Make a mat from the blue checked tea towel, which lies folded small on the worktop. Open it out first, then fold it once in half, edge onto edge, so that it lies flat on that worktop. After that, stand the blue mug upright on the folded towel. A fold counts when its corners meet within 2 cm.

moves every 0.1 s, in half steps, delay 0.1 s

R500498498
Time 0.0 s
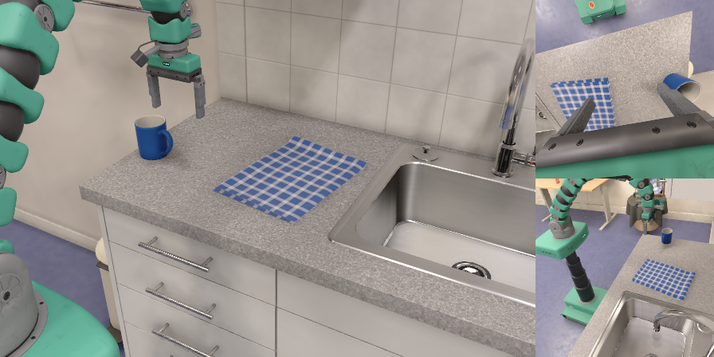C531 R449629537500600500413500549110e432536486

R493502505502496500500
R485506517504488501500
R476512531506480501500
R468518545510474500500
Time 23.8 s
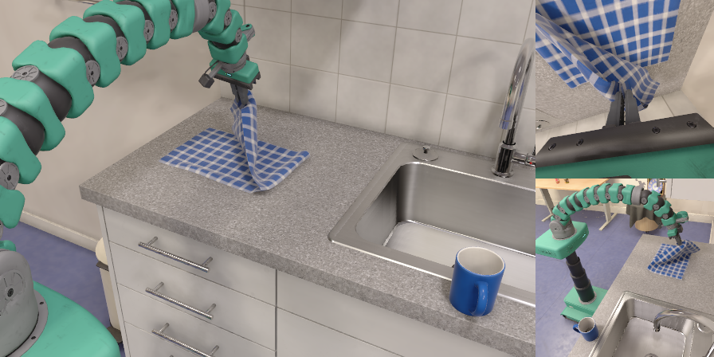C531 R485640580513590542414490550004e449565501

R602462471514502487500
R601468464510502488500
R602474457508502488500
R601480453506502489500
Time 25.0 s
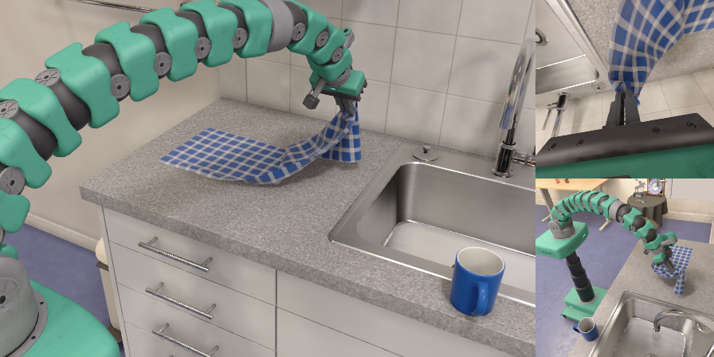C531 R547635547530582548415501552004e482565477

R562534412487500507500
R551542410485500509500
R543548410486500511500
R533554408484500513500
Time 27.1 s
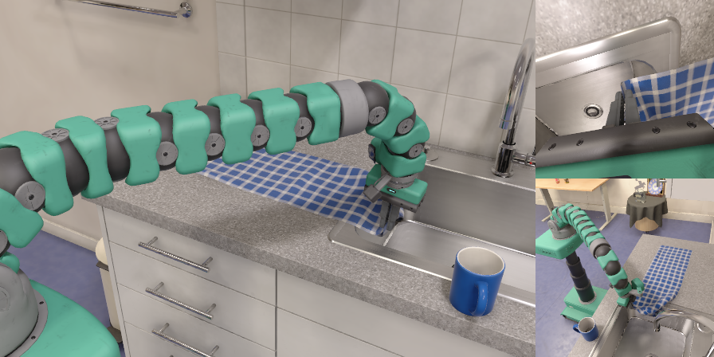C531 R561674491497599516415489551004e509595457

hold
hold
hold
hold
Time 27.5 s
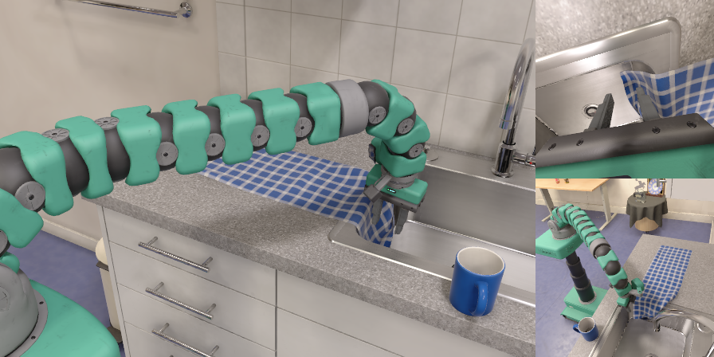C531 R561674491496599516415489551040e509595457

hold
hold
hold
R500476498
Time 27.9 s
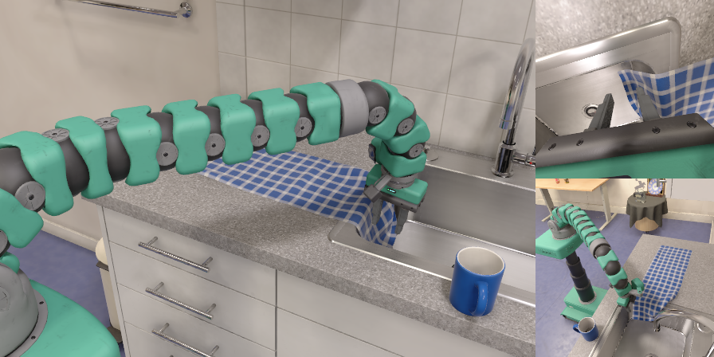C531 R561674491496599516415489551040e509595457

R498452498500500500497
R489430506502500500500
R477426519502500498500e474438511
R460446545505500495494
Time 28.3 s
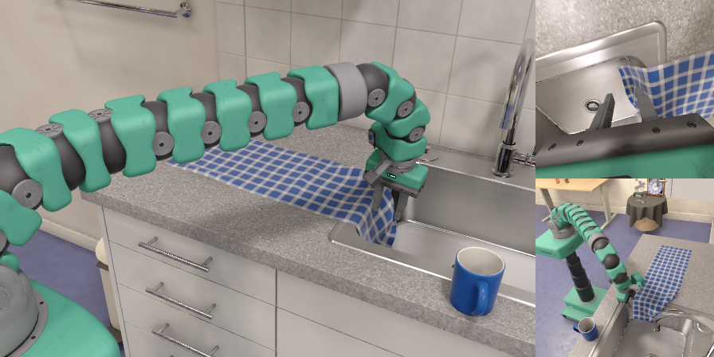C531 R560664492497598517415489551037e508588457

R442478569507500495494
R435490582507500493500
R435494584509500492500
R435494584509500492500
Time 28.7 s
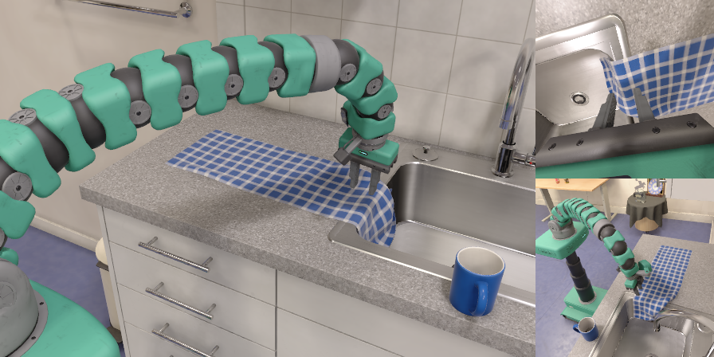C531 R547659507502598522414490551031e498576463

R432498581509502492500
R433494583509502492500
R435494582509500492500
R437496582509500492500
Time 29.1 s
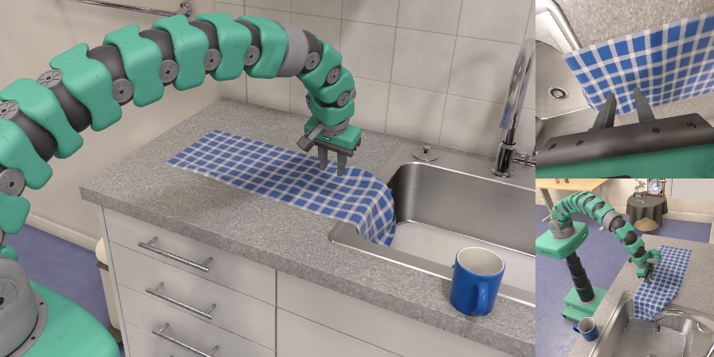C531 R533659525508596528414492551031e488569470

R431498583509500492500
R435494582511500492500
R434494580511500494500
R435494582511502492500
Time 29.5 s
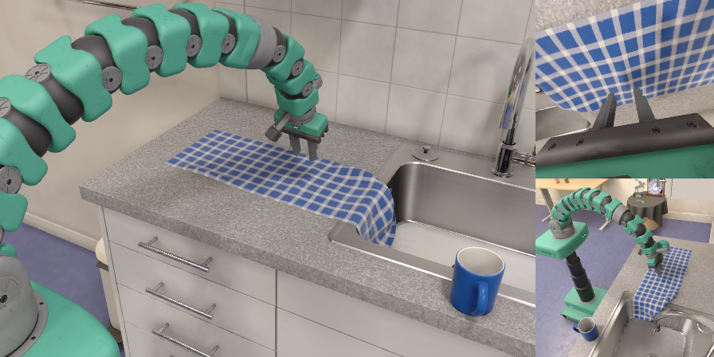C531 R519659543513593534414494551031e477568480

R433494583509502492500
R435494582509500492500
R435494582511500492500
R432496581511500492500
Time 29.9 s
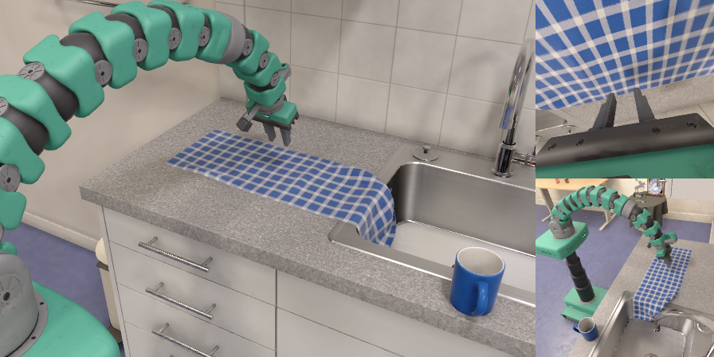C531 R504659561519590539414496551031e465569490

R433496583511500492500
R435496582509500492500
R432498581509500492500
R432498581509500492500
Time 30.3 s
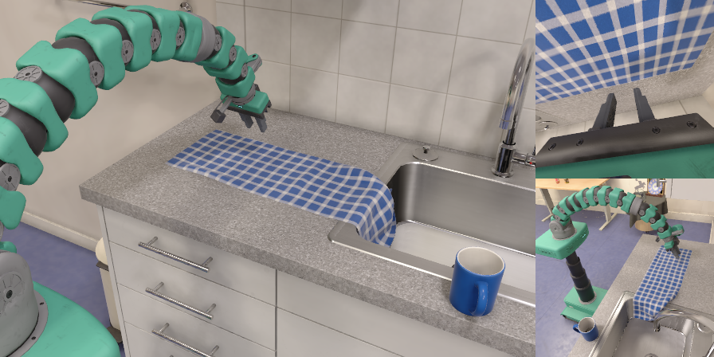C531 R490658579524586545414497551031e452572500

R434494580511500492500
R436508580511500492500
R440522577511500492500
R446536568509502492500
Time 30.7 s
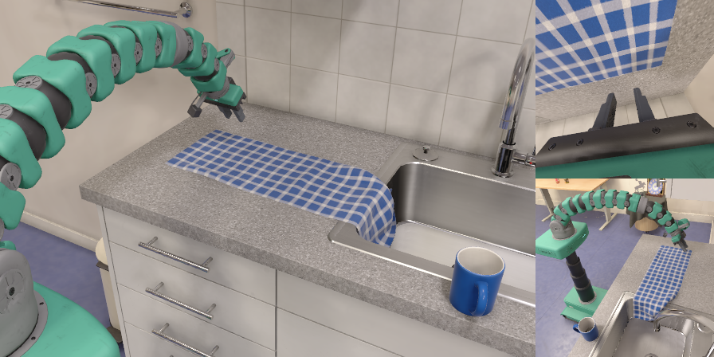C531 R476660596529582550414499551031e439581509

R456546554509502492500
R471540536507500495500
R484528522505500497500
R494512509504500497500
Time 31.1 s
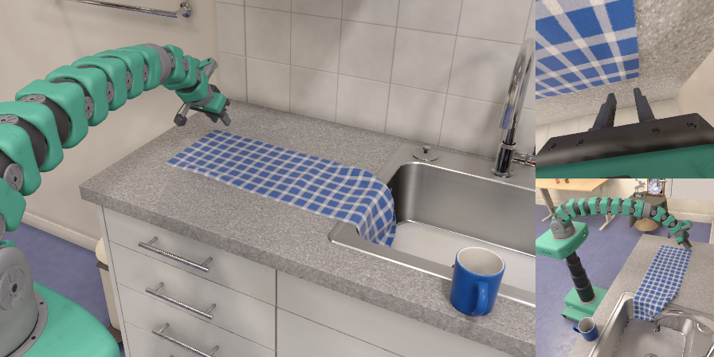C531 R467668607532578554414500552031e429597516

hold
hold
hold
R500512492498500502500
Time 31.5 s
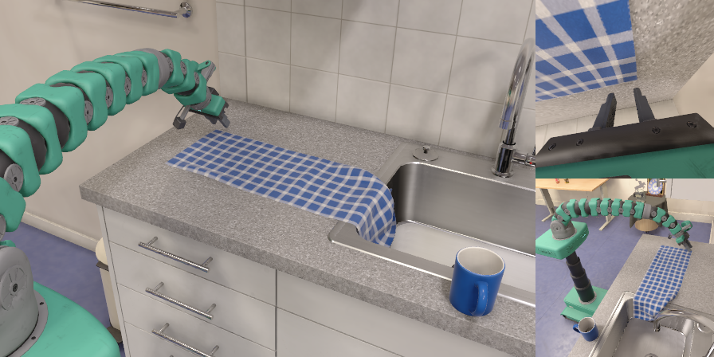C531 R466670608533577554414500552031e428600517

R500524488495500503500
R500526490
R499518496
R500506498
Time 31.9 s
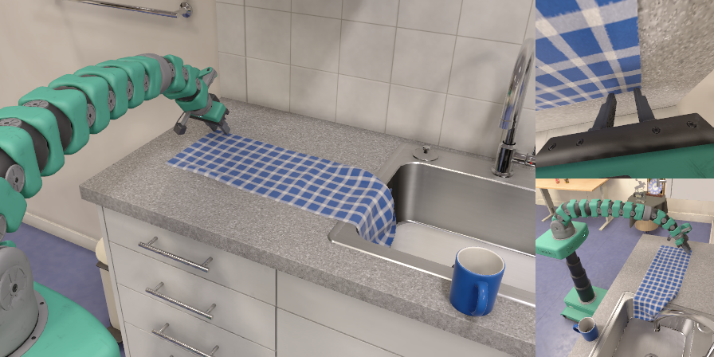C531 R466675606532579552414500552031e429602517

R500498498
hold
hold
R500498500
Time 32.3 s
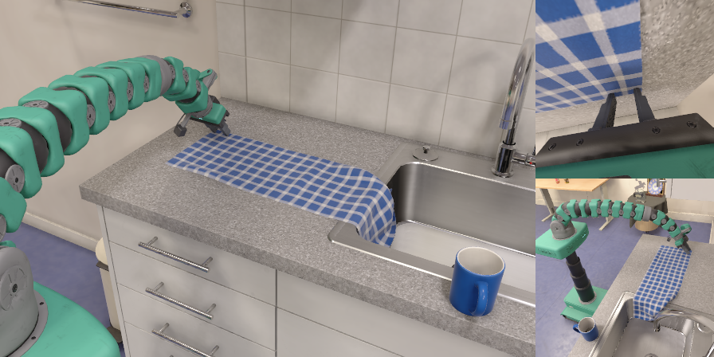C531 R466675606532579552414500552031e429603517

hold
R500500498
hold
hold
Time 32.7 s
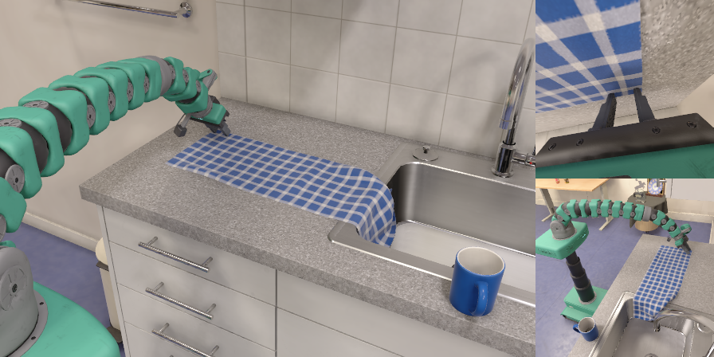C531 R466675606532579553414500552031e429603517

R502500498498500500492
R505500495498500500490
R507500495500500500490
R507500495500500500490
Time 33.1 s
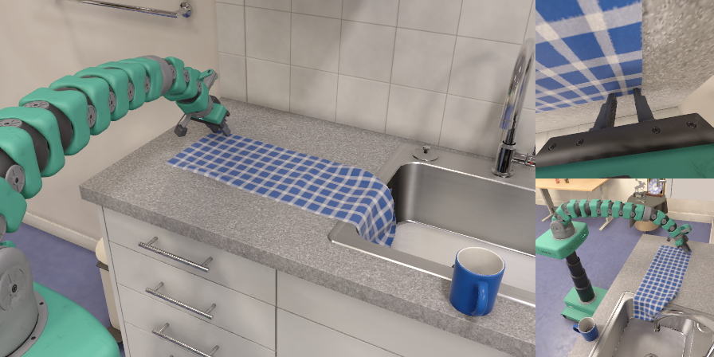C531 R467675605532579552414500552021e429603516

R507500495500500500490
R507500495500500500490
R507500495500500500490
R507500493498500500494
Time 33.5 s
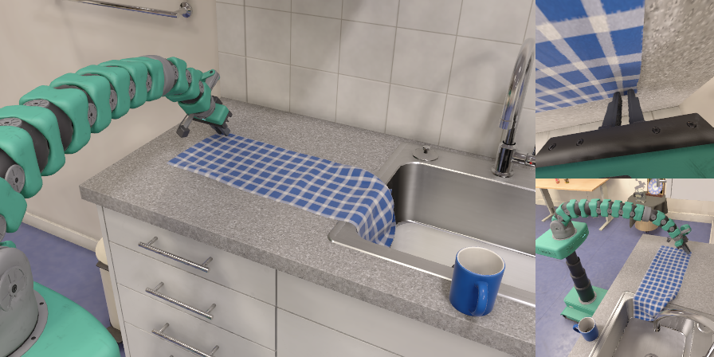C531 R468675605532579553414500552010e430602516

R507500493498502500495
R505500495
R502500498500500500500
R502500498
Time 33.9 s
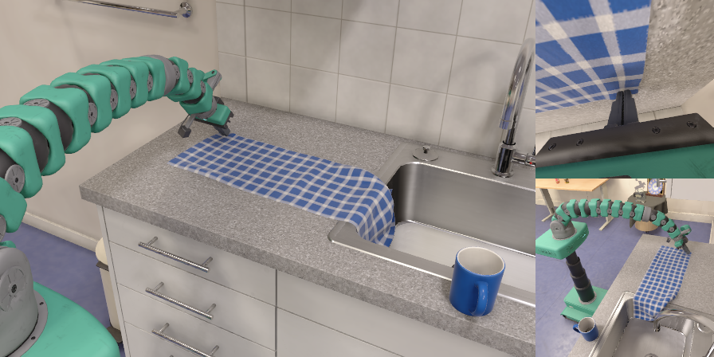C531 R469675604532579552415500552001e431602516

hold
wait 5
R494500501500500500513
R489500504500500500526
R485500507
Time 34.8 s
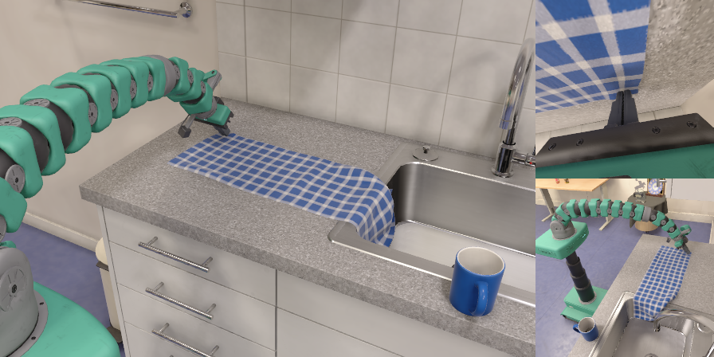C531 R469675604532579552415500552011e431602516

R485500507500500500514
R485500509
R485500509
R489500506
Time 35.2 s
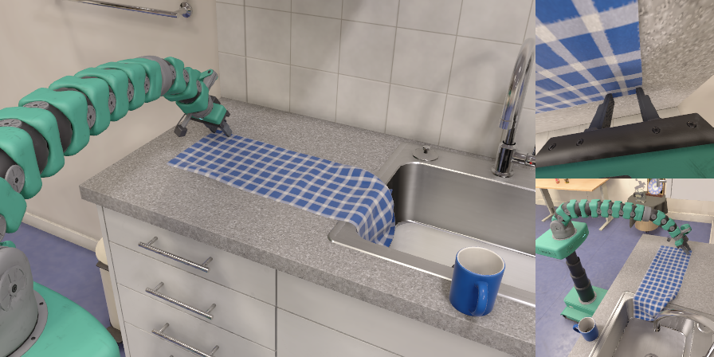C531 R466676606532579552415500552039e429603517

hold
hold
hold
hold
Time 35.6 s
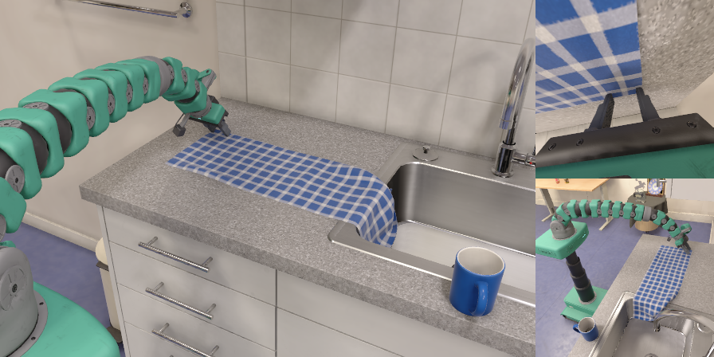C531 R466676606532579552415500552039e428604517

hold
hold
hold
hold
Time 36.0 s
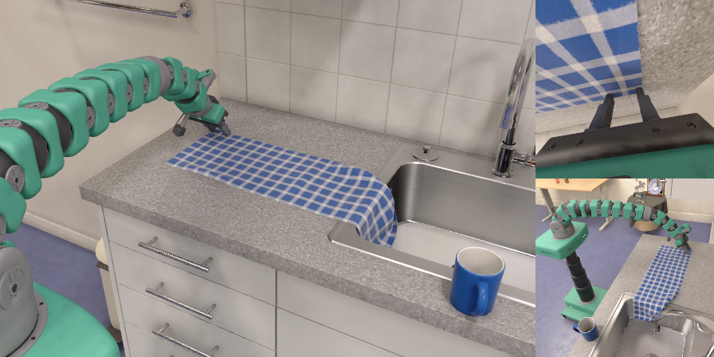C531 R466676606532579552415500552039e428604517

hold
hold
hold
R500500498500500500493
R502500498500500500490
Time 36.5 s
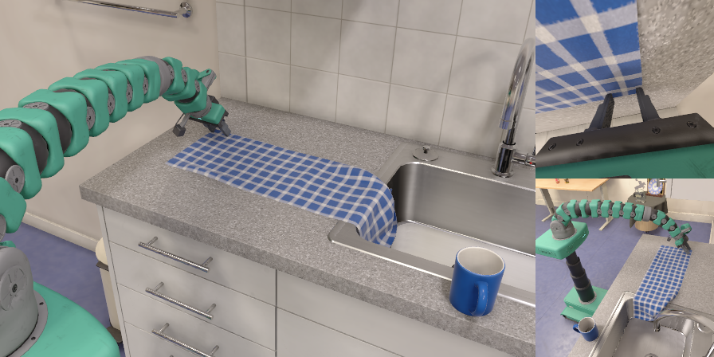C531 R466676606532579552415500552039e428604517

R504500497498500502490
R505500497498500502490
R507500495500500500500
R507500495500500500490
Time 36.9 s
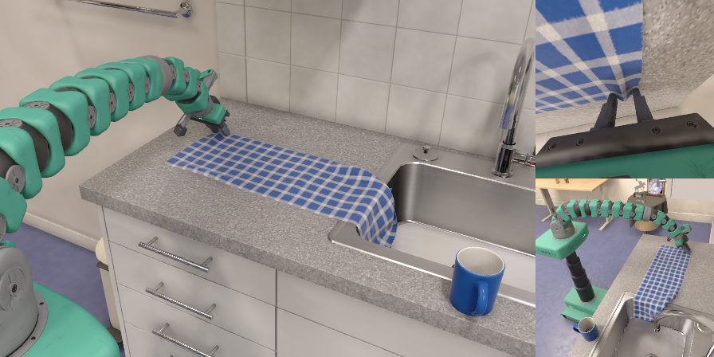C531 R467676606531579552415500552020e429603517

R505500497500500500492
R507500496500500500491
R505500495500500500496
R507500495
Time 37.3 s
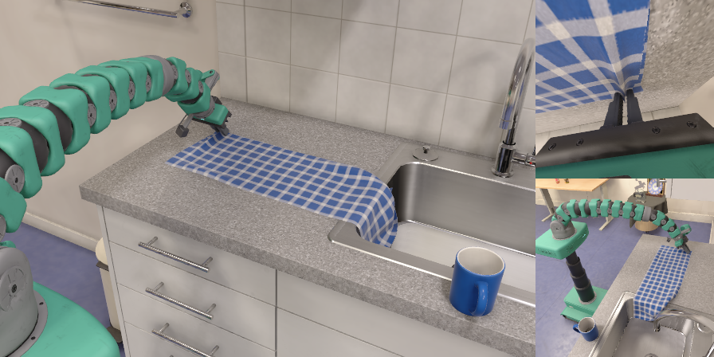C531 R468676605532579553415499552007e430602516

R505502495498500500495
R505502495
R503500495500500500500
hold
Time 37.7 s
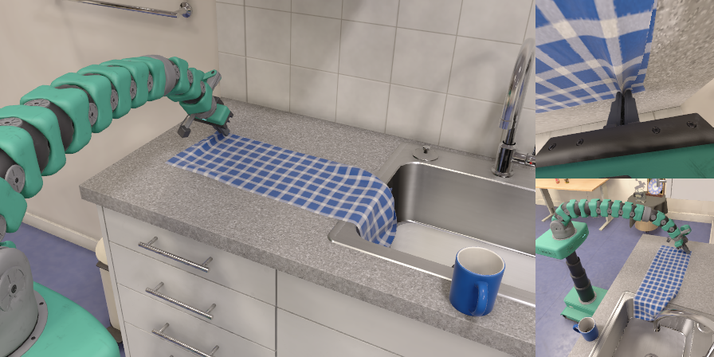C531 R469676604531579552415500552002e431602516

hold
hold
hold
R506484487498498498500
R513466473497498496500
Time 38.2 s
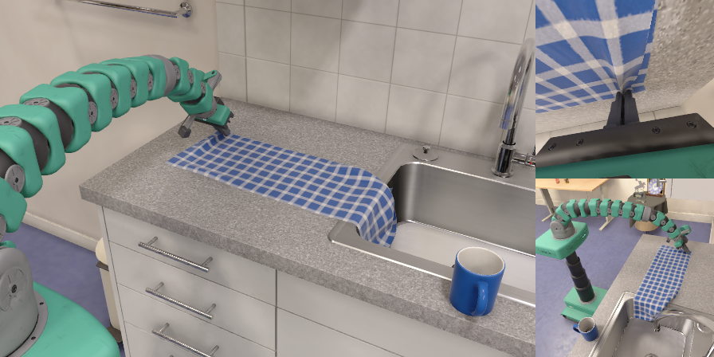C531 R469675604531579552414500552002e431601516

R520440455496496493500
R520426445496494491500
R520418439494494491500
R522416435494494491500
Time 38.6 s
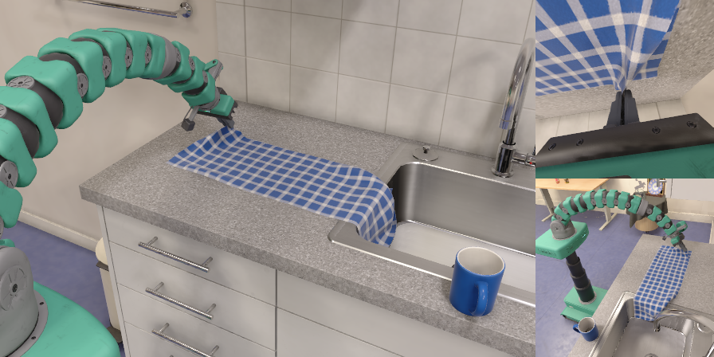C531 R474664594534578552413506548002e433585511

R519412431494494491500
R514414426494494491500
R505420424492494491500
R496426419492494491500
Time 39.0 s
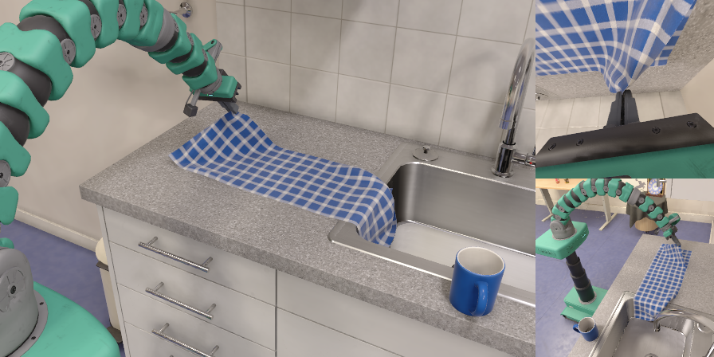C531 R477646579537577552411513544002e436563499

R488428417494494491500
R479434414494494491500
R464446413492494491500
R455454415492494491500
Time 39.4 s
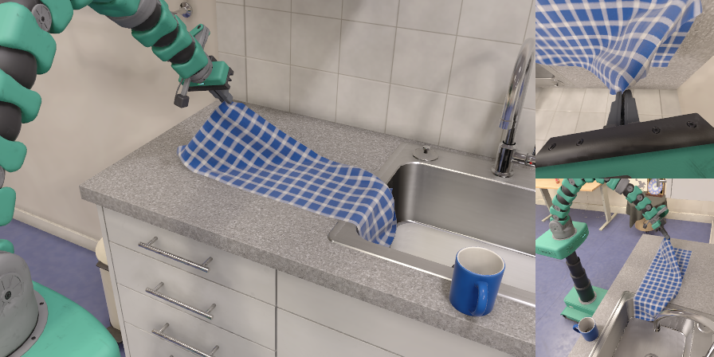C531 R474633561540576551410521539002e432545486

R446462415492494491500
R440472416492494491500
R431484420492494491500
R428494423492494491500
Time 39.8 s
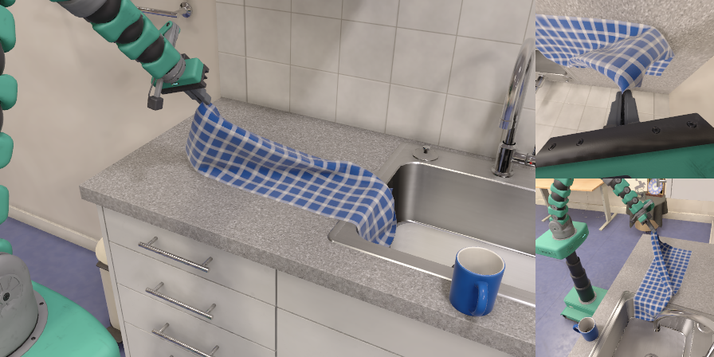C531 R463626543543575550410529533002e416534474

R422504428492494491500
R419514432492494491500
R418530437490494492500
R417540449492494491500
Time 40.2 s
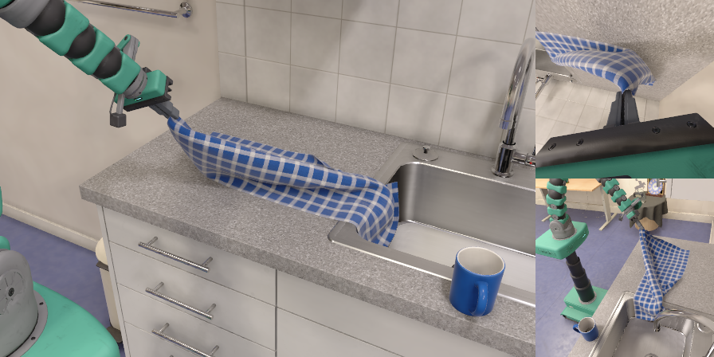C531 R447628527546574549411537528002e393534464

R418554459493494493500
R422564467492494491500
R426572474492494491500
R425578484493492493500
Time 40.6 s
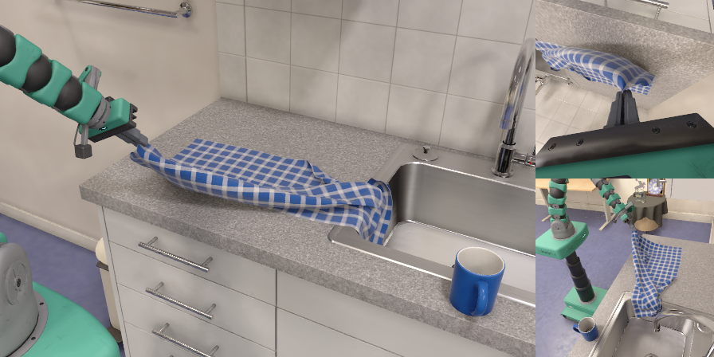C531 R431640518549573548413544522002e369547459

R432584487493494493500
R437582490493494493500
R444578493493494493500
R453568497493494493500
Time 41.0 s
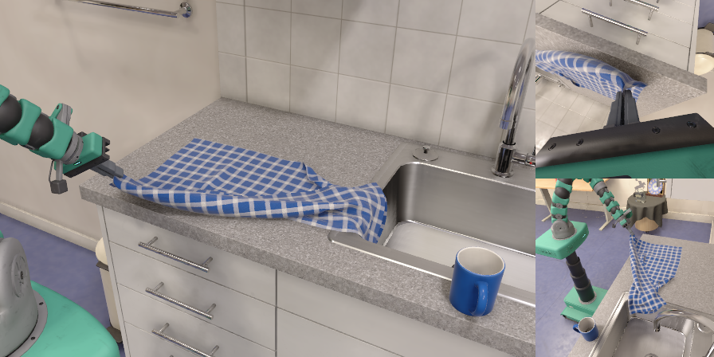C531 R417658515551572547415550516002e351566458

R459562498495496495500
R461552500497496496500
R469544498495496497500
R479530498
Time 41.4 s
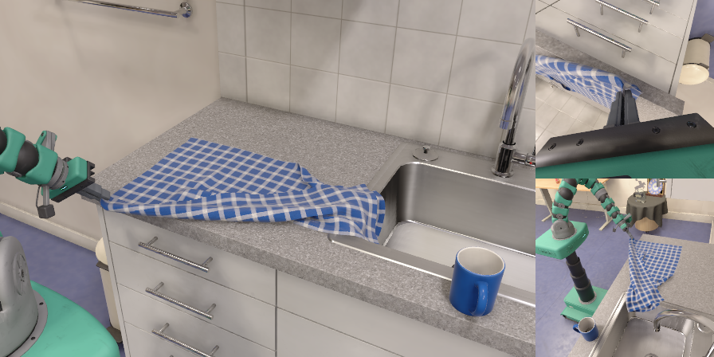C531 R408672515553571547417555512002e342581456

R490516500
R496504499
R500498498500500498500
hold
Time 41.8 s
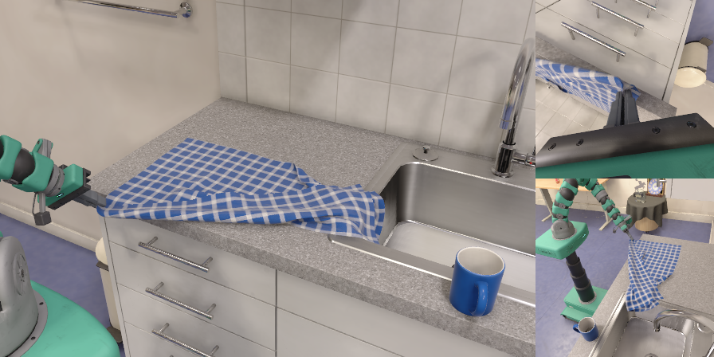C531 R406675515553571546417555511002e340584456

hold
R500498500
hold
R500498500500498500538
hold
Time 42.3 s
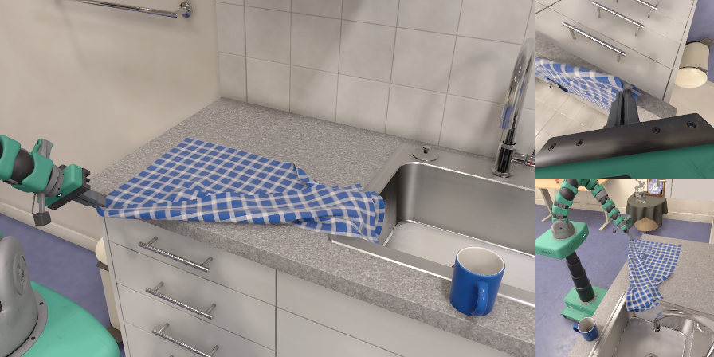C531 R406675515554571546418556511002e340585456

R500498500500500500500
hold
hold
hold
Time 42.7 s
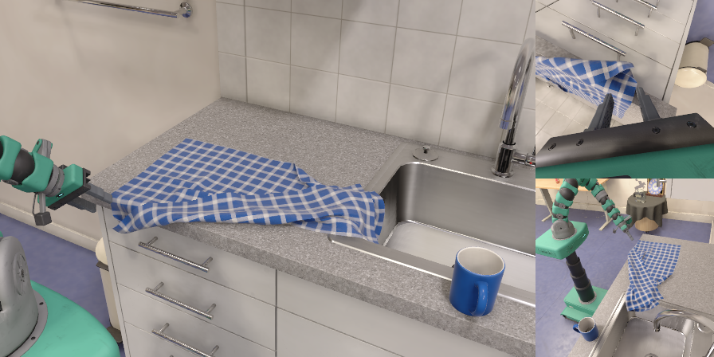C531 R406675515554571546418556510040e340585456

hold
R493478493
R485458489500500500513
R488436492501502504500
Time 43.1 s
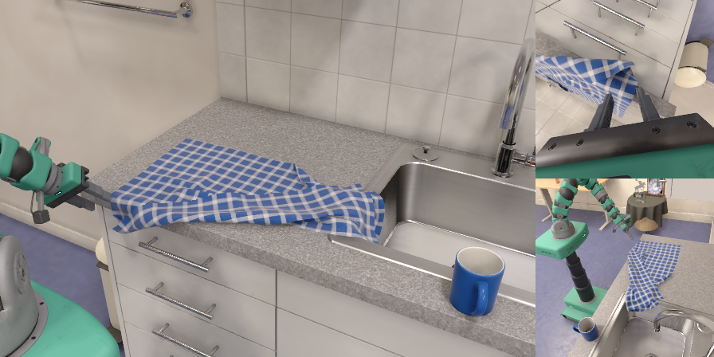C531 R405672514554571546418556510040e340583455

R502426508503502505540
R529440535504504511538
R552462559507504515518
R567476572507506517500
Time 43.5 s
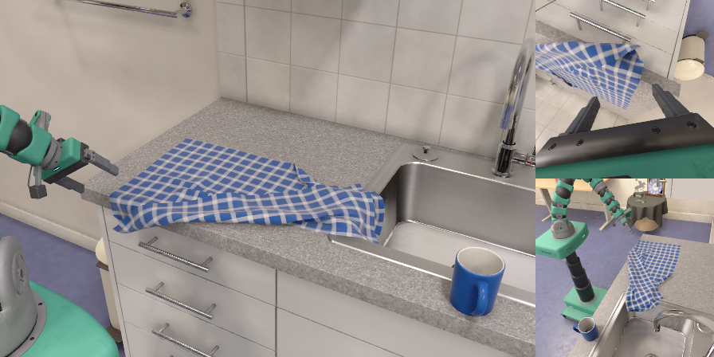C531 R408660518550573546414550513100e345568457

R567486572507506517500
R568492576507504517500
R572498573507504517500
R570500574509504516500
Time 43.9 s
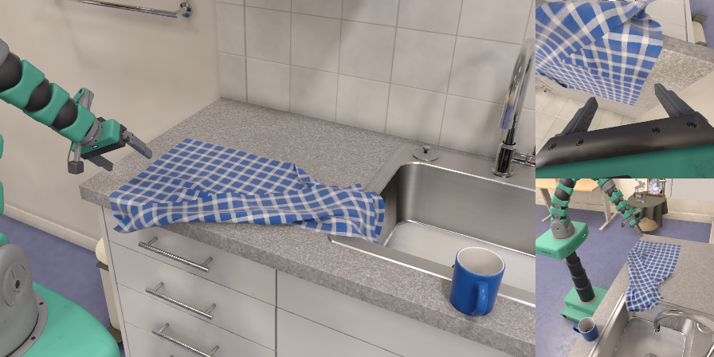C531 R422657534542577547409538519100e366560472

R570500574509506516500
R568496576508506519500
R570496576508504519500
R570498576507504517500
